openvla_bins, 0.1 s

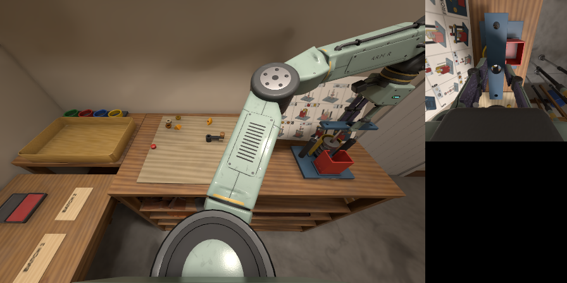R 473 -66 483, 0 67 75, -2 75 -67, 34. Base. Head 0 49. Camera 1337, 0 -66 -75

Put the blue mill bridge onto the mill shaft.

128 128 129 128 128 128 51 128 128 128 128 128
